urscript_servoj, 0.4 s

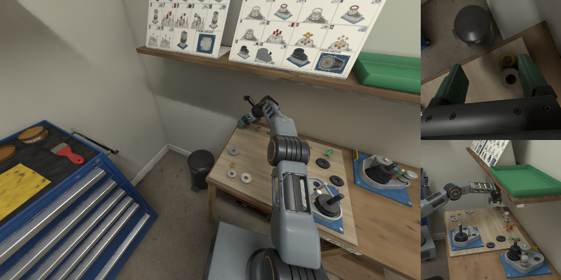R joints -7 60 43 33 60 112, 730 177 875, 26 51 -82, 89 -46 0, 75. Torso joints 379. Base. Camera 18 189 1408, 67 19 -72, 28 -96 0
servoj([-0.1285, 1.0514, 0.7432, 0.5819, 1.0467, 1.9607])
rq_move(53)
set_torso([0.379])
set_base([0.000, 0.000, 0.0000])

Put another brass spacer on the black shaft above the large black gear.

servoj([-0.1380, 1.1534, 0.5701, 0.5636, 1.1033, 2.0063])
set_base([0.000, 0.000, -0.0003])
